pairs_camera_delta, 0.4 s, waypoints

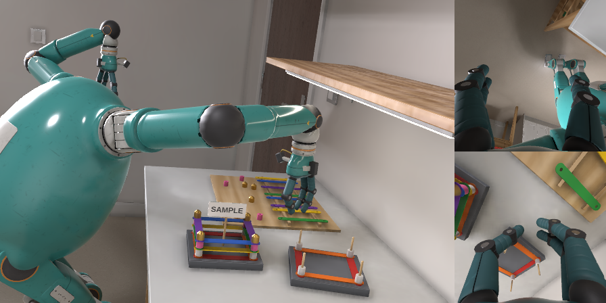R 179 144 1275, -8 96 28, 71 -15 69, 20, tips 0 -19 146, 12 18 147, -12 18 147. L -446 -210 1822, -11 96 24, 57 26 -78, 126, tips 0 75 145, 12 -74 147, -12 -74 147. Base. Camera 537, 11 -96 -25

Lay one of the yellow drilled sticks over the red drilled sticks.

R: position x=-4 y=-22 z=+146 rotation rx=+1.2 ry=-17.2 rz=-3.8 grip=+1 thumb thumb_x=+0 thumb_y=-1 thumb_z=+0 index index_x=+0 index_y=+1 index_z=+0 middle middle_x=+0 middle_y=+0 middle_z=+0 | L: position x=+0 y=+0 z=+0 | base forward=+0 left=+0 turn_left=+0.0
